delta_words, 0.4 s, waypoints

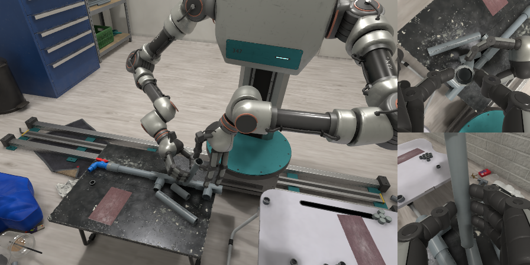R -22 617 561, 59 38 -71, -77 0 -64, 14, tips 0 -17 145, 23 14 147, 0 15 147, -23 15 146. L 16 519 522, -48 88 0, -45 -25 86, 22, tips 0 21 144, 23 -80 144, 0 -18 147, -23 -80 144. Base. Camera 1058, 1 62 79, 100 -2 0

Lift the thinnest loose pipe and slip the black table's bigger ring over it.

R right 0 tipaway 0 close 14t500524488i500486494m500484493r500488495 L left 2 down 6 away 1 tipaway 6 cw 1 tipleft 4 close 15t500495498i500501500m500507498r500501500
